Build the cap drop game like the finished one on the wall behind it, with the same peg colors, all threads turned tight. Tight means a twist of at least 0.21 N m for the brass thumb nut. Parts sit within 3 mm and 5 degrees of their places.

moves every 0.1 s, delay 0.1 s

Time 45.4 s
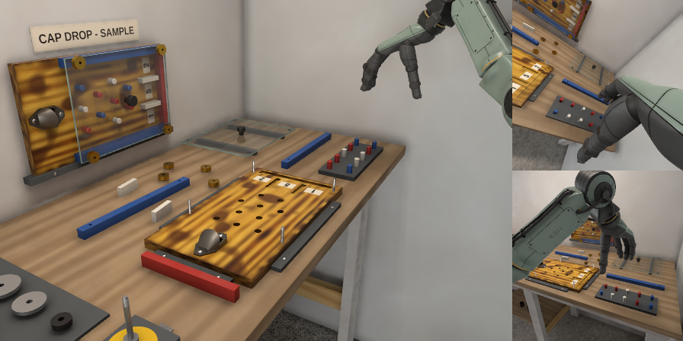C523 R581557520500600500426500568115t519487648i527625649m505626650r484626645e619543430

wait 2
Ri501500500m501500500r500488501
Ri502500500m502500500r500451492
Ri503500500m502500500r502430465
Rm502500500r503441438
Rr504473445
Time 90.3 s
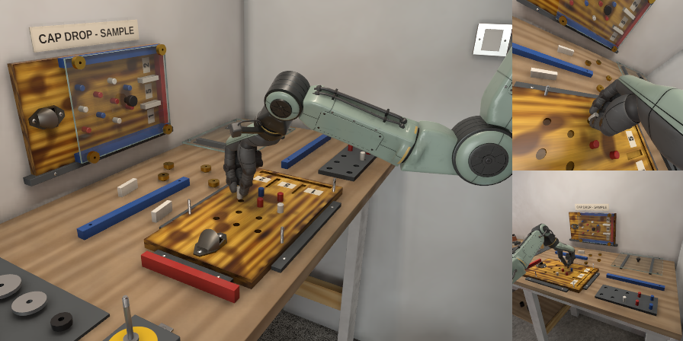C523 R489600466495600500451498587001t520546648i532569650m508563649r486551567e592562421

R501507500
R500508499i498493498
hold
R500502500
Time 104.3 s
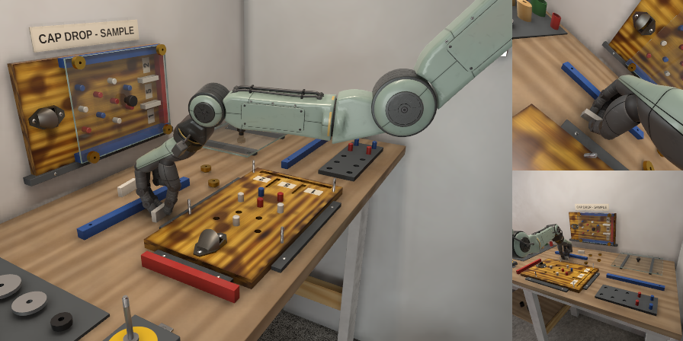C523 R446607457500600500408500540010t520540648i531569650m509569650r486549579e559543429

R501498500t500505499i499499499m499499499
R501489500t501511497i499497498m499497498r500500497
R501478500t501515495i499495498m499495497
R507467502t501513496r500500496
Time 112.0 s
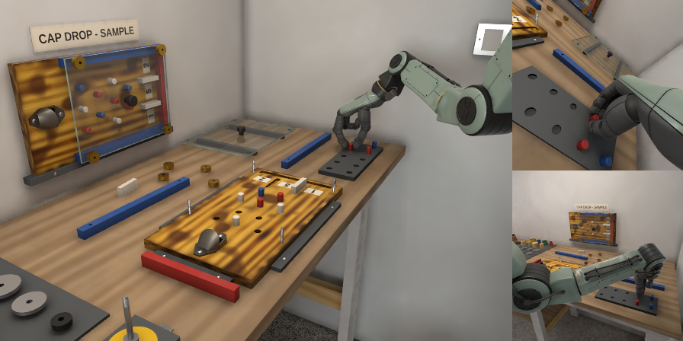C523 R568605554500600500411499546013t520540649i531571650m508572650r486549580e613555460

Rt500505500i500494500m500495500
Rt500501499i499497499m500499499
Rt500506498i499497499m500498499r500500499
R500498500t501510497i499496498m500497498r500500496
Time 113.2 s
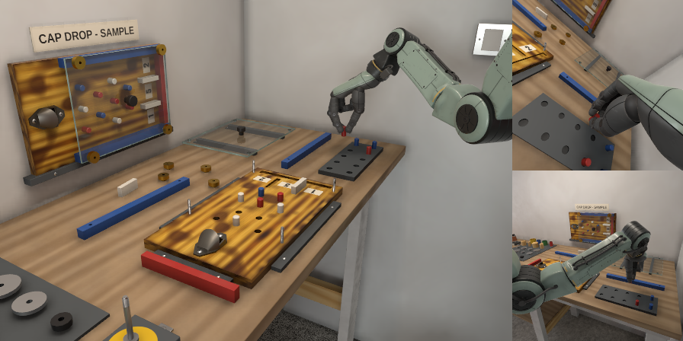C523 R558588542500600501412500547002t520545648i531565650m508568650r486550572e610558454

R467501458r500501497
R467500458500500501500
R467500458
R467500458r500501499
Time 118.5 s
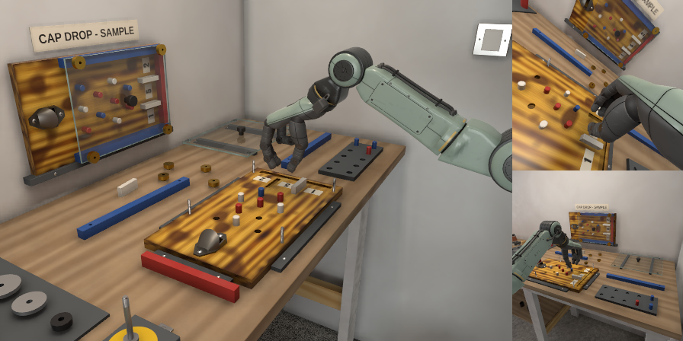C523 R514590479496600504417495555024t520534648i531577650m508577649r486548579e611566420

R536501537499503499500
R535500537499503499500
R535499537
R536500537500502499500
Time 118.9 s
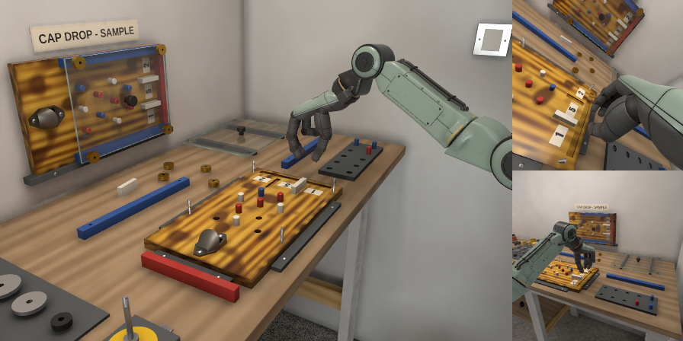C523 R530590495497600502419496559024t520534648i531577650m508577649r486548579e614566422

R536500537500503499500
R536500537500503499500
R536500536500503498500
R536500537
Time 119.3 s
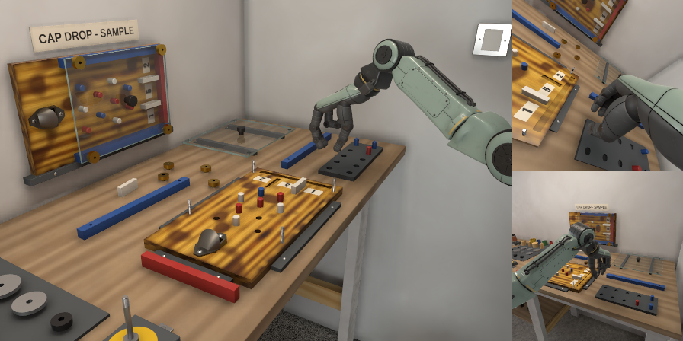C523 R546590511498600502421497561024t520534648i531577650m508577649r486548579e614565426

R535500537500502499500
R535500537499503499500
R536500536499503499500
R536500537500503499500
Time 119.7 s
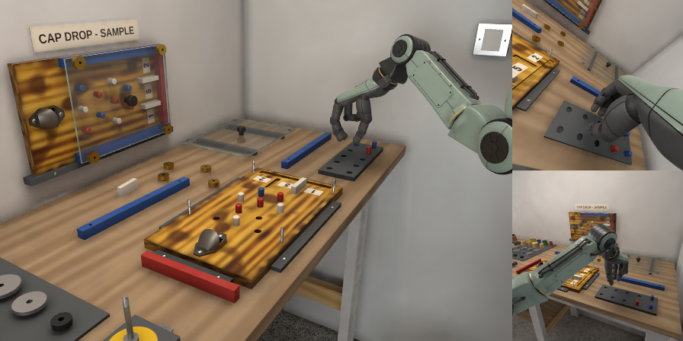C523 R562590528499600501423499564024t520534648i531577650m508577649r486548579e614564434

R535500536500503499500
R533501534500502499500
R528505529500502499500
R519511519
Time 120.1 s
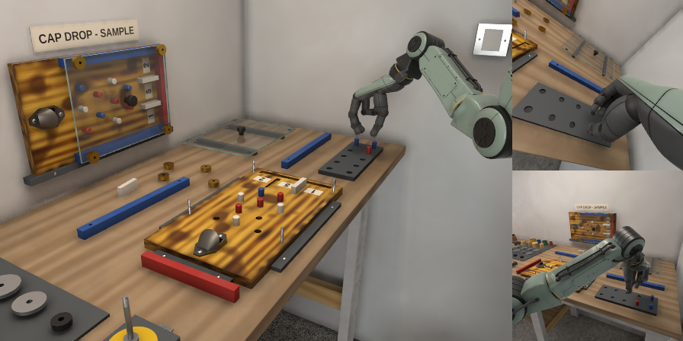C523 R577590543499600500426500567024t520534648i531577650m508577649r486548579e616561445

R511512510
R504507504
hold
hold
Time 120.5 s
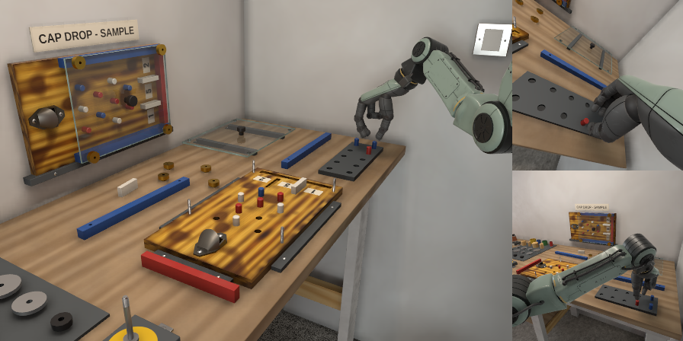C523 R581594547500600500426500567024t520534648i531577650m508577649r486548579e617560449

hold
R498508499
R496517498
R497520497
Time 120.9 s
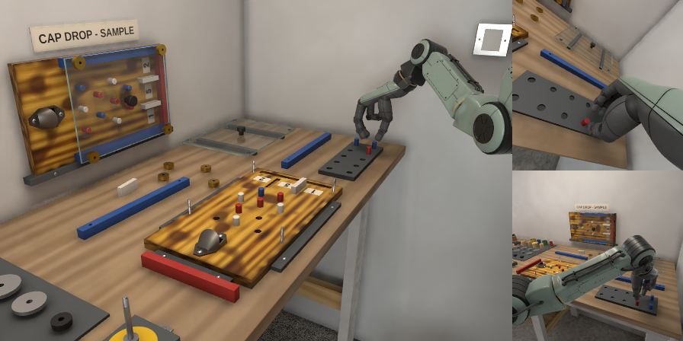C523 R580597547500600500426500568024t520534648i531577650m508577649r486548579e617560448

R499519499
R500514500
R500508500i500499500m500499500
R500504500t500503500i500496500m500496500
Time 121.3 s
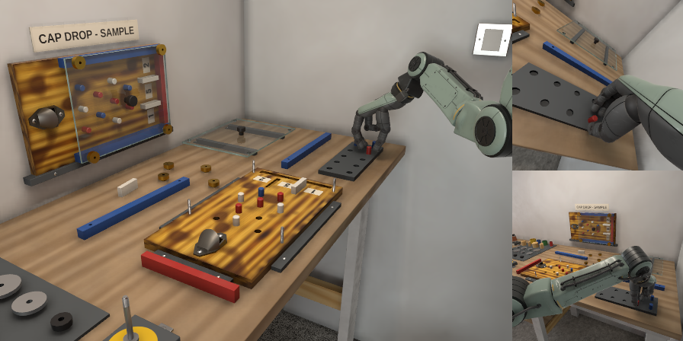C523 R580604547500600500426500567024t520534648i531577650m508577649r486548579e617561446

Ri500496500m500496500
Rt500503500i500496500m500496500
R500500500t499503500i500496500m500496500
Ri500496500m500496500
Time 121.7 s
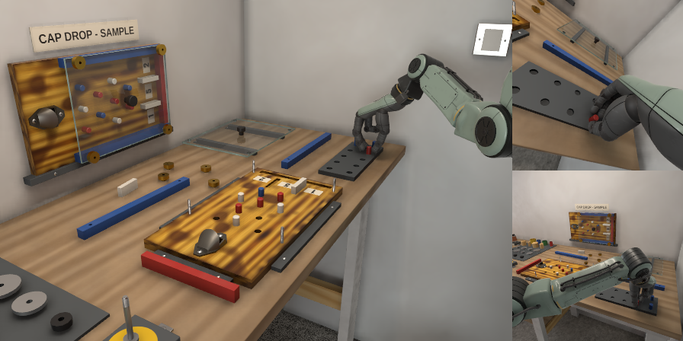C523 R580605547500600500426500568016t520537648i531572650m508573650r486548579e617561446

Rt500503500i500495500m500496500
Rt500503500i500495500m500495500
Rt500503500i500495500m500495500
R500498500t500503500i500495500m500495500
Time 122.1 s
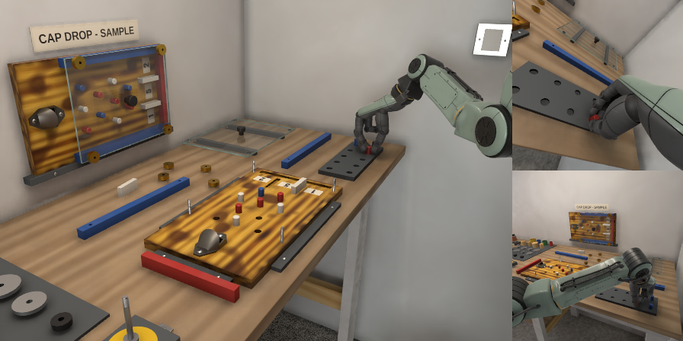C523 R580605547500600500426500568008t519541648i531567650m508567650r486548579e617561446

R500489499t500501500i500499500m500500499
R498478498t501506498i499498498m500499498r500500499
R493469491500502500500t501511497i499497498m499497498r500500496
R487466482500503500500t501511497i499496498m499495498
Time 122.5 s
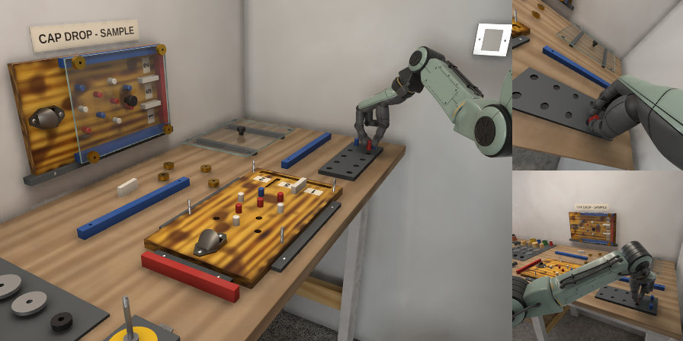C523 R579598546500600500427500568005t519542648i531565650m508567649r486548579e617561446

R479474471499504500500i499495498r500500496
R472485462499505500500i499494498m500494497r500500497
R469493458499506500500m500494498r500500497
R469498457499507500500r500501497
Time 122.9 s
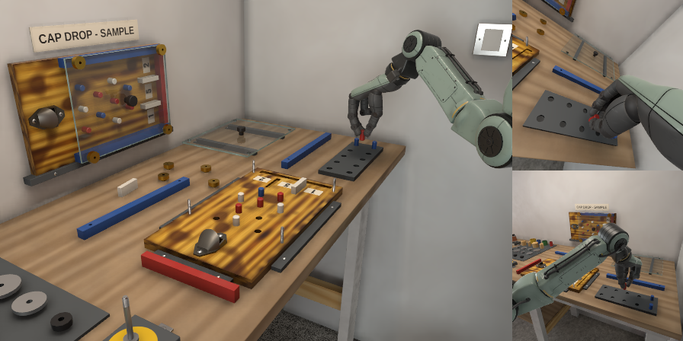C523 R569588532500600500432500573003t520543648i531565649m508566649r486548574e615563439

R469500457499506500500
R468501457499506500500r500501497
R469501457499506500500
R469500457500506500500r500501497
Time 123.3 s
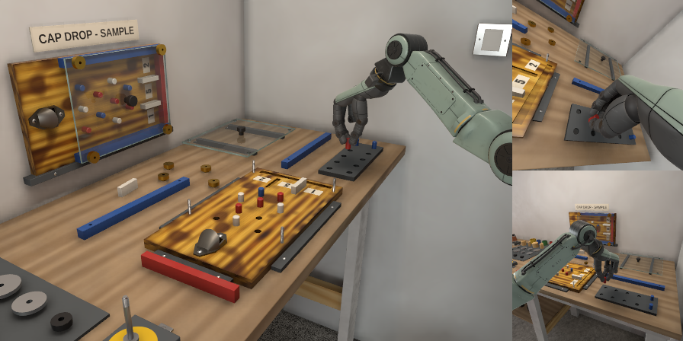C523 R555588513501600499439501580003t520543648i531564649m508566650r486549570e616566426

R469500457500506501500
R468500457499506501500
R468500458499506500500i499496499r500502499
R469501458499506500500
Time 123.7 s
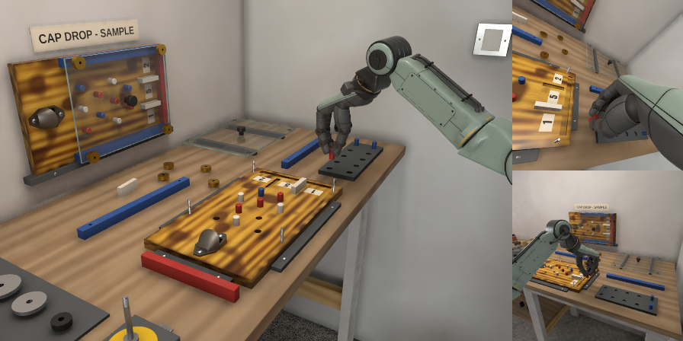C523 R542588494500600500447500585003t520543648i531564649m508566650r486550568e618566418

R469501458499506500500
R469500457499506501500
R468500457499506501500
R469500457498506500500
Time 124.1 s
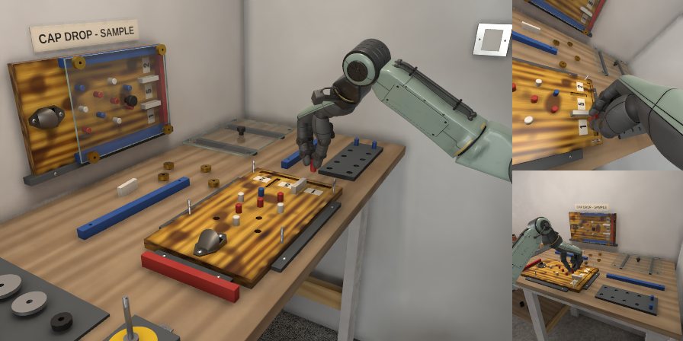C523 R528588475500600500456500590003t520543648i531564650m508566650r486552567e617566416

R469500458498506500500
R469500458499506500500
R469500457499506500500
R469500457499506500500
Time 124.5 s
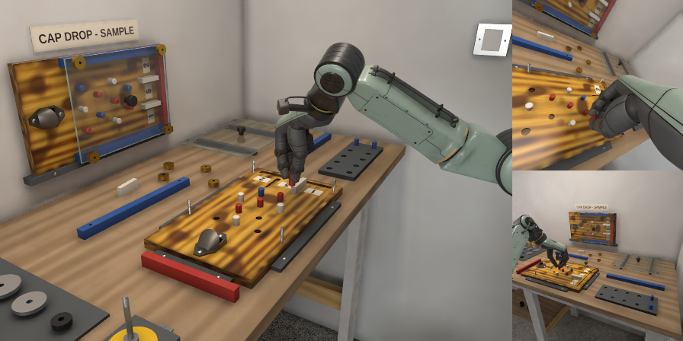C523 R514588456500600499465501594003t520543648i531564650m508566650r486552567e608566416

R469502458499506500500
R470505460499506500500
R475514467499504500500
R483523476499503500500
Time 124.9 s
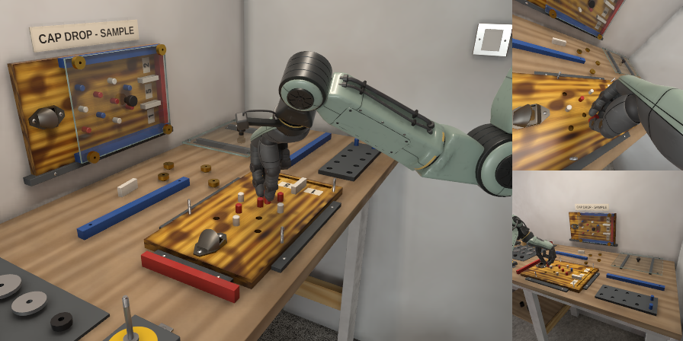C523 R501590438500600499474501597003t520543648i531564650m508566650r486552567e595563413

R492525488
R498521497499500501500
R500512500
hold
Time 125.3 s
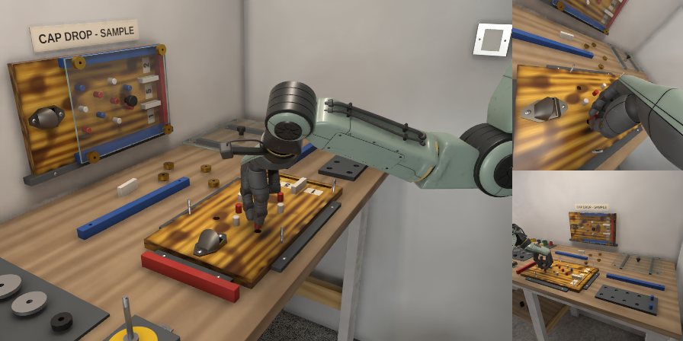C523 R498600433500600498476502597003t520543648i531564650m508566650r486552567e593562411

hold
R500502500502500500500t499509497
R500504500503500500500
R500506500502500499500
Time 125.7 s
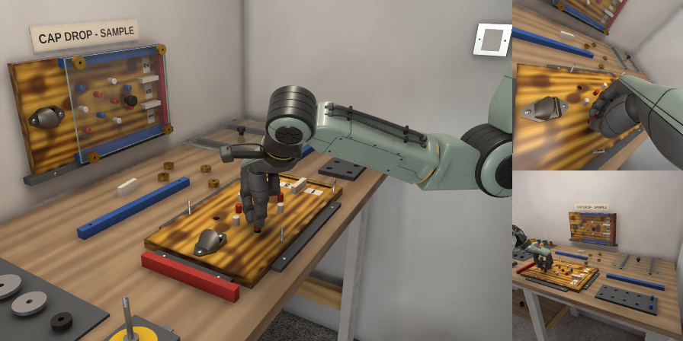C523 R498601433500600500476500597003t520543648i531564650m508566650r486552567e593562411

R500508500
hold
hold
R500500500
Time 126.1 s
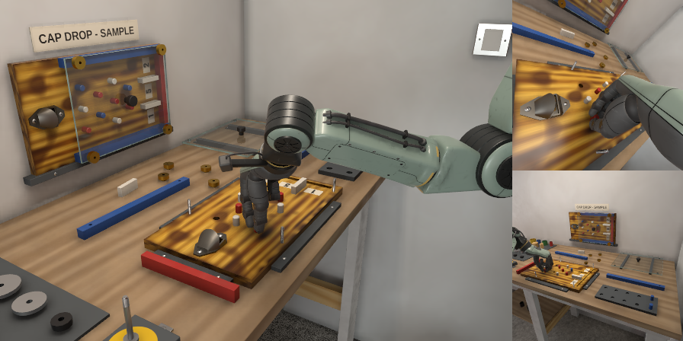C523 R498603433500600501476499597003t519543648i531564650m508566650r486552567e593562411

hold
Rt500507498i499497499m500496498
R500502500t500502499i500499499m500499499
R500503500t500499500i500501500m500501500
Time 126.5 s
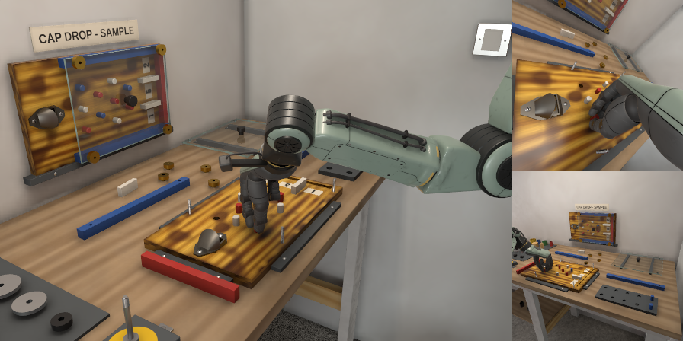C523 R498603433500600501476499597003t519543648i531564650m508566650r486552567e593562411

hold
R500501500t500499500i500501500m500501500
Ri500501500m500501500
Rt500497500i500504500m500503500
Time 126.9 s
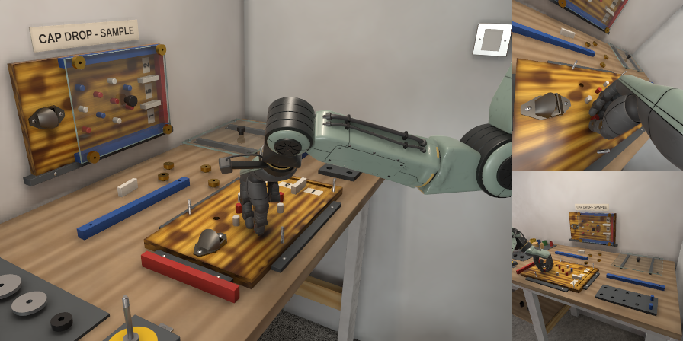C523 R498604433500600501476499597007t519541648i531565650m508567650r486552567e593562411

Rt500493500i501511500m500510500r500498503
R501495501t500492500i500511500m500510500r500497507
R501484501t500495500m500506500r500497508
R504474506t500499500r500498507
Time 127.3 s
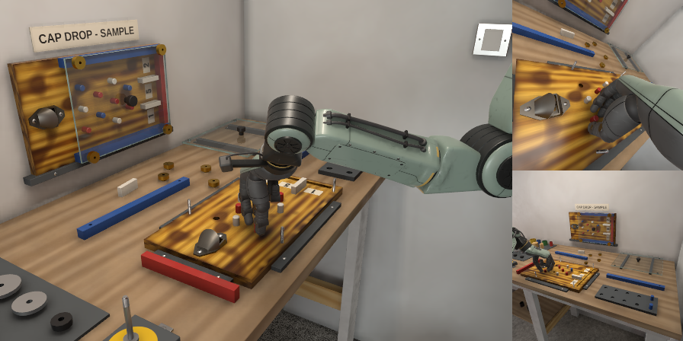C523 R498602433501600501476499597024t519534648i532576650m508577650r486549572e593562411

R510469517t500502500i499500500r500499505
R517474529r500500504
R524485540500499500500
R527494546
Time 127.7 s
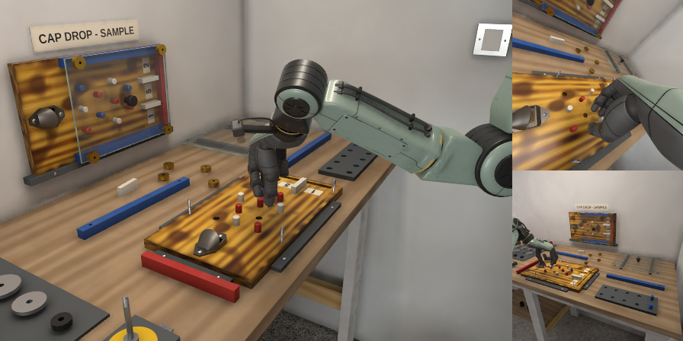C523 R503591442500600501475500597023t519535648i531577650m508577650r486548579e595563413

R528498547
R528500546
R528500546501499500500
R528500547
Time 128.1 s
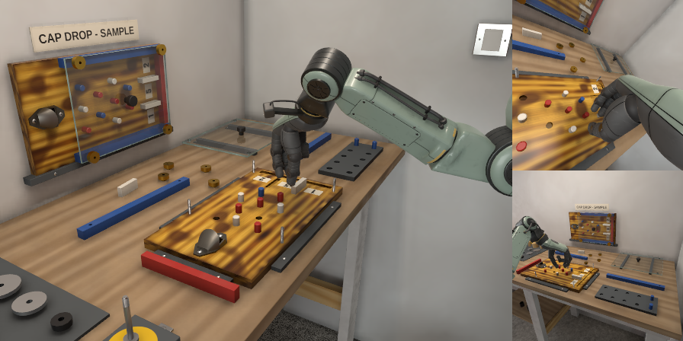C523 R515590463500600500474500597023t519535648i530577650m508577650r486548580e604565417

R528500547
R528500546
R528500546501500500500
R528500547
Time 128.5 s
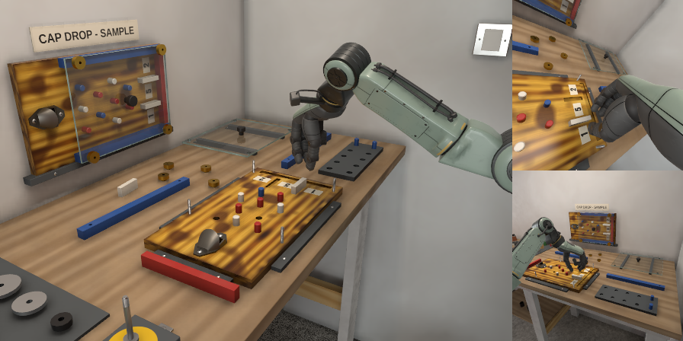C523 R528590484500600500474500596023t519535648i530577650m508577650r486548580e610566419

R528501547501499500500
R527501547
R527500547
R528499547
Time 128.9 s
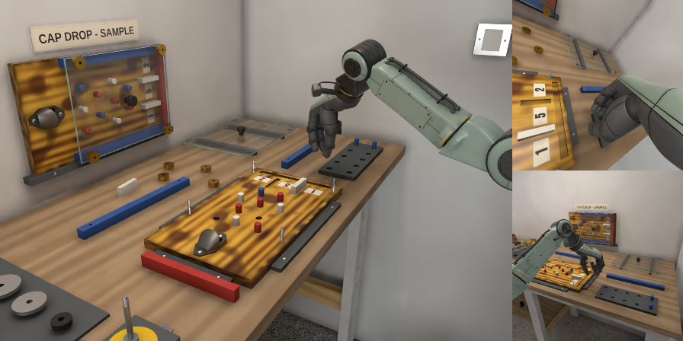C523 R540590505500600500472500596023t519535648i530577650m508577650r486548580e612566422

R528500547500500500500
R528500546
R528500547501499499500
R528500547
